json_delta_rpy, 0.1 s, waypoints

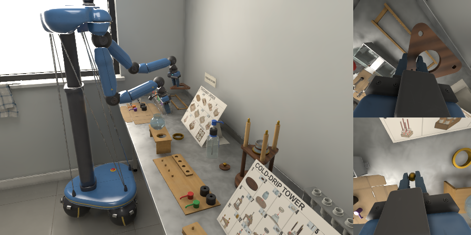R 484 -176 118, 28 1 -96, 1 -100 0, 19. L 682 264 167, 21 12 -97, 59 -81 3, 27. Base. Camera 11 -1863 824, 28 87 -40, 95 -30 1

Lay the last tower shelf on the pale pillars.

{"right": {"position": {"x": 13.4, "y": 17.1, "z": 18.0}, "rotation": {"roll": 0.2, "pitch": -0.4, "yaw": 3.4}, "grip": 0.01}, "left": {"position": {"x": 5.4, "y": -21.4, "z": 18.9}, "rotation": {"roll": -0.2, "pitch": -0.2, "yaw": -4.6}, "grip": 0.00}, "base": {"forward": -0.1, "left": 0.4, "turn_left": 0.0}}
